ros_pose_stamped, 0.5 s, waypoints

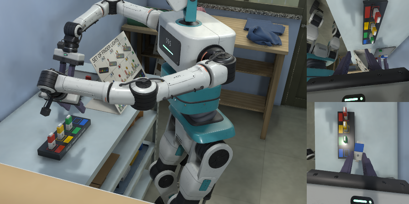R 527 -229 176, 25 23 -94, 68 -73 0, 29. L 522 14 217, -38 -53 -76, 82 -57 0, 50. Base. Camera 708 1246 962, -33 -80 -50, -93 35 4
right_pose: {position: {x: 0.5272, y: -0.2286, z: 0.1761}, orientation: {x: -0.916, y: -0.363, z: -0.159, w: 0.061}}
right_gripper: {position: 0.0287}
left_pose: {position: {x: 0.5217, y: 0.0135, z: 0.2170}, orientation: {x: 0.831, y: 0.433, z: -0.311, w: 0.160}}
left_gripper: {position: 0.0497}
base: {forward: 0.0000, left: 0.0000, turn_left: 0.000}

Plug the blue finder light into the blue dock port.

right_pose: {position: {x: 0.4947, y: -0.0933, z: 0.1757}, orientation: {x: -0.882, y: -0.431, z: -0.172, w: 0.083}}
right_gripper: {position: 0.0177}
left_pose: {position: {x: 0.5218, y: 0.0135, z: 0.2172}, orientation: {x: 0.831, y: 0.433, z: -0.311, w: 0.160}}
base: {forward: -0.0001, left: 0.0000, turn_left: 0.000}
